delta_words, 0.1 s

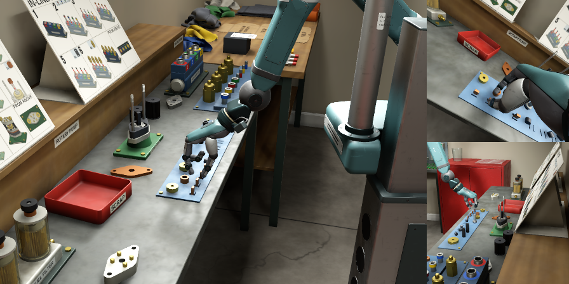R -18 625 1166, -9 98 -18, -96 -3 27, 7, tips 15 31 124, 16 62 125, 6 43 75. Base. Camera 1472, 1 42 91, 100 -3 0

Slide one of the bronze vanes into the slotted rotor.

R down 4 tipaway 0t500501499i500501500m500500500 B500500500
